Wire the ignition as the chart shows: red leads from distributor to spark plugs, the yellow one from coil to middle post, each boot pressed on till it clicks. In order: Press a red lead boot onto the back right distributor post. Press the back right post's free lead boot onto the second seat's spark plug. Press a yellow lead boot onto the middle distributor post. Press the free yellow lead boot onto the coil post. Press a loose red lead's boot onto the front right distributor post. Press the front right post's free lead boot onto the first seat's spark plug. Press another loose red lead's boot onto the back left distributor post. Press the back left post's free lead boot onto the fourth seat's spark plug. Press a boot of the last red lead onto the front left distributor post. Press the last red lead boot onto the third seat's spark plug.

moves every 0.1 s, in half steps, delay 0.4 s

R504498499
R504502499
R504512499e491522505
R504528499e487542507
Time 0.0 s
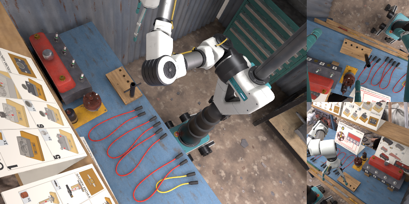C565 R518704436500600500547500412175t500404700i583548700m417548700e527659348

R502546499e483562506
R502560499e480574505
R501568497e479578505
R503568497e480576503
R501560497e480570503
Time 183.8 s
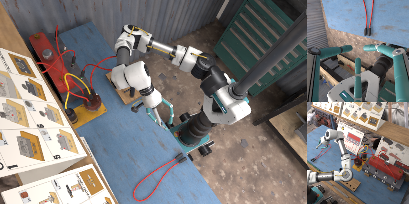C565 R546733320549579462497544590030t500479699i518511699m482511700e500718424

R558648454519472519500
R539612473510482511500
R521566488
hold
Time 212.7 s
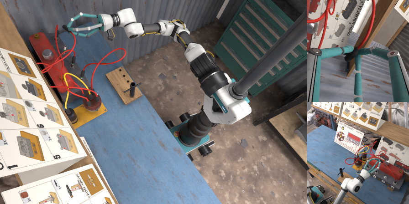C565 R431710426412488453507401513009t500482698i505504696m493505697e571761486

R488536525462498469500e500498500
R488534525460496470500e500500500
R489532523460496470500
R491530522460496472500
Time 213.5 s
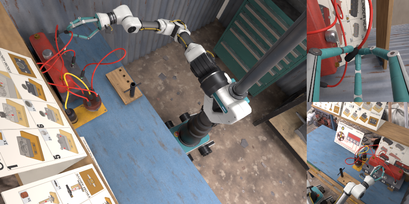C565 R425725437411500454471423556009t500482698i505504696m493505697e573762486

R489530517459494474500
R486534515459494474500
R486540514459494474500
R482546510457494475500e484498497
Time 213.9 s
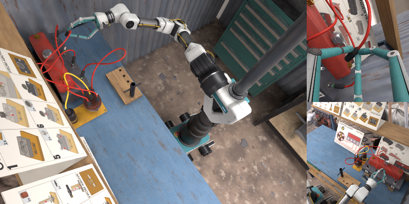C565 R423731440413503451458444571009t500482698i505504696m493505697e572760487

R482554509457494475500e480496497
R482554509462494475500e480494497
R486546507470496481500e482496496
R491532503481498488500e486498496
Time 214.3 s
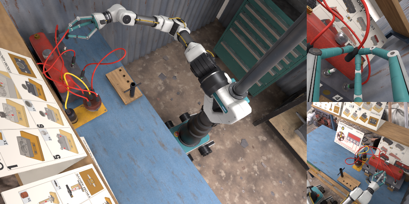C565 R420737443415503447449469580009t500482698i505504696m493505697e571759487

Re490500497
hold
hold
hold
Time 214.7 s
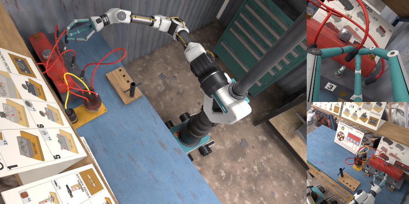C565 R417746444417502444444495582009t500482698i505504696m493505697e569758487

hold
R504496499
R504496501498500501500
hold
hold
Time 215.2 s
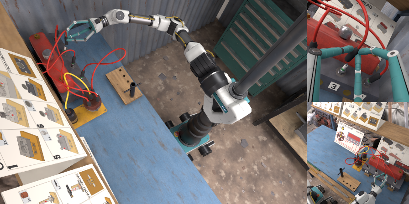C565 R416749444418502443443500582009t500482698i505504696m493505697e568757487

R504494499
hold
hold
hold
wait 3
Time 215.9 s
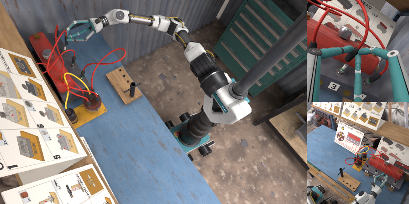C565 R416749445418502443443500582009t500482698i505504696m493505697e568758487

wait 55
R501502497505500507500e495504498
R499508498511500513500e492510494
R499514498515500518500e492520490
R497516499515500518500e492524488
R499514498509500514500t501533486i491479492m508480493e490516491
R499510498505500509500t500536484i487477490m511478491e492508494
R501510496t501528489i494481494m504482495
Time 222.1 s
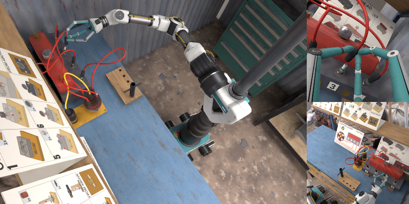C565 R416749445418501443443496582009t500482698i505504696m493505697e568758487

R501510497
R499510496
R499508496t501530488
R501504496
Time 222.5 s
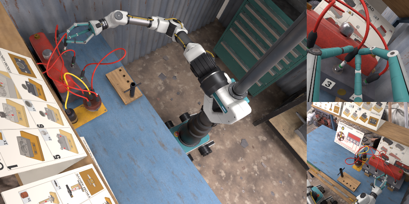C565 R415752444418497443444486582009t500482698i504504696m493505697e567760486

hold
hold
hold
hold
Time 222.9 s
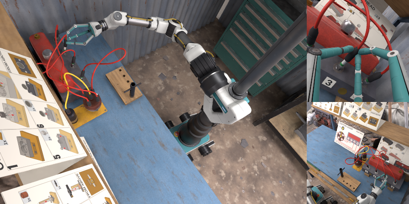C565 R414754444418497443444486582009t500482698i505504696m493505697e567761485

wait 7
R504502499
R501508497
R499512496
R496516495
R496518495
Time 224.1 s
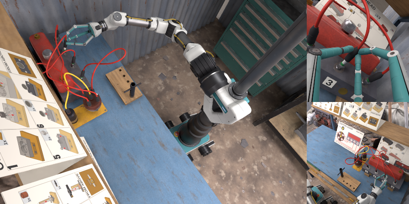C565 R414755444418497443444486582009t500482698i505505696m493505697e566761485

R497518497
R496522495
R496520495
R496526495t501531487i490479491m507480493
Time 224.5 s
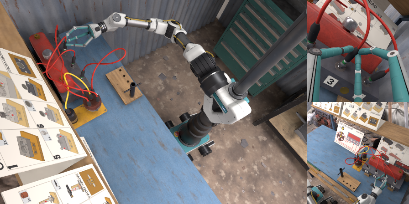C565 R413757443418497443444486582009t500482698i505505696m493505697e566762485

R494530496t501534485i486476488m510478491
Rt501536484i481474486m512475490
Rt500533487i470482483m530481482
R492526496
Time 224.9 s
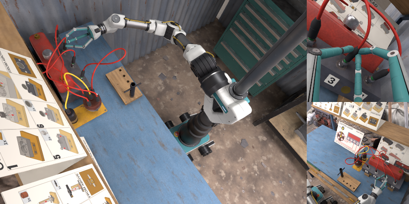C565 R412759443418496443444486582009t500482698i506505697m494505697e565764483

R492524496i471481483
hold
hold
R496514499
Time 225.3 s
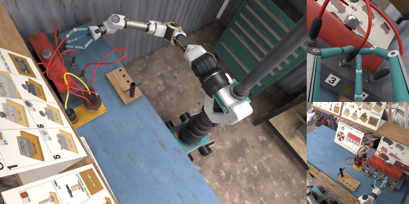C565 R413760443418495443444486582008t500483698i505506696m497506696e564765482

R500504500
R501498502
R503492501
R503490501
R504488501
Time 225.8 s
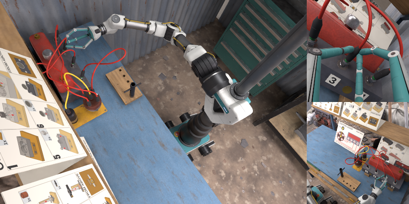C565 R413760443418495443444486582008t500484698i505506696m497507696e564766482

hold
Ri474481484
hold
hold
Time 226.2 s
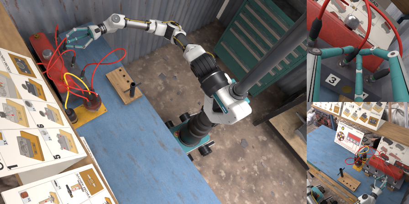C565 R413760443418497443444486581008t500483698i504506696m496506696e565764484

R503490501t500517494i486490493m516489492
R503490503t500499500i500500501m501500500
Ri501500500m499500500
R503492503t500499500i501501500m499501500
R512492509i502501500m499501500
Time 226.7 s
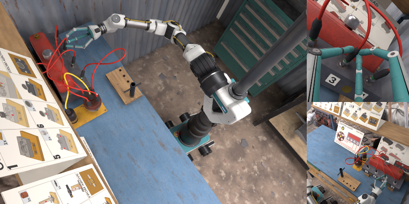C565 R413760443418497443444486582008t500483698i504506696m496506696e565763484

R525494517t500499500i502502500m498502500
R549488531
R570478543i502501500m498501500
R578456547i507502501m493502501
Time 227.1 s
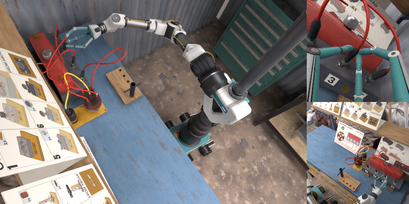C565 R413759443418497443444486582012t500480698i505507696m494507697e565763484

R575442544t500500501i509502503m492502502
R559438534i508502502m493502502
R543448525i505501501m496501501
R526466514
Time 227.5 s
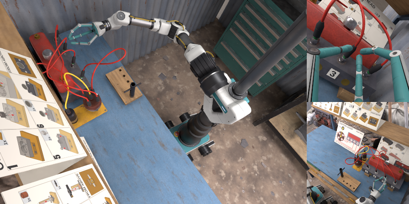C565 R420757449418497443444486582017t500479698i508508696m491509697e571764485

Rm498500500
hold
hold
hold
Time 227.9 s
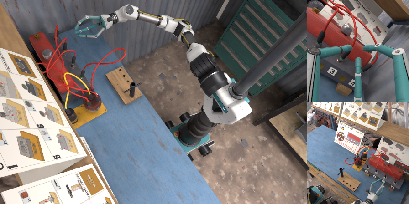C565 R429748455418497443444486582029t500479699i517511699m483511699e580762488

hold
hold
hold
hold
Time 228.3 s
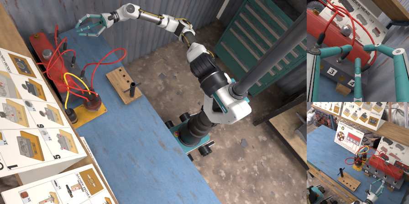C565 R430747455418497443444486582030t500479699i518511699m481511699e581762488

hold
hold
hold
hold
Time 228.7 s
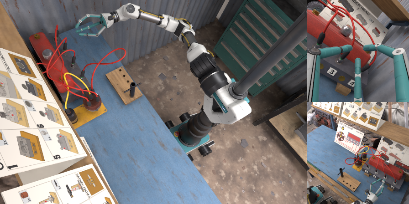C565 R430747455418497443444486582030t500479699i518511699m481511699e581762488

hold
hold
hold
hold
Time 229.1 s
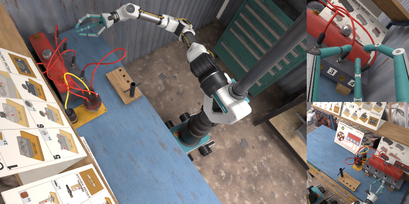C565 R430747455418497443444486582030t500479699i518511699m481511699e581762488

done
